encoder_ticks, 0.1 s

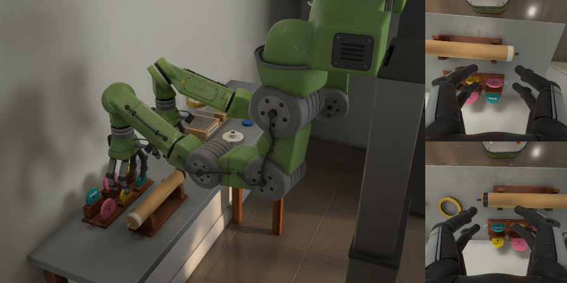R joints -13 -2 71 44 121 147 44, 532 -92 174, 0 0 -100, 0 100 0, 64, tips 18 -41 147, 18 40 146, -18 40 146, -18 -40 146. L joints -12 7 57 49 118 151 40, 558 98 174, 0 -1 -100, 0 100 -1, 65, tips 18 40 147, 18 -40 146, -18 -40 146, -18 40 146. Torso joints 806. Base. Camera -142 1050 955, 36 -79 -50, -91 -41 -2
1898,2021,2852,2549,3421,3721,2546,64,18,-41,147,18,40,146,-18,40,146,-18,-40,146,1912,2131,2701,2611,3389,3761,2501,65,18,40,147,18,-40,146,-18,-40,146,-18,40,146,806,0,0,2048

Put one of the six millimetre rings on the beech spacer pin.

1898,2011,2861,2553,3418,3724,2543,65,18,-40,147,18,40,147,-18,40,147,-18,-40,147,1910,2122,2710,2614,3384,3765,2498,65,18,40,147,18,-41,146,-18,-41,146,-18,41,146,806,30,16,2026
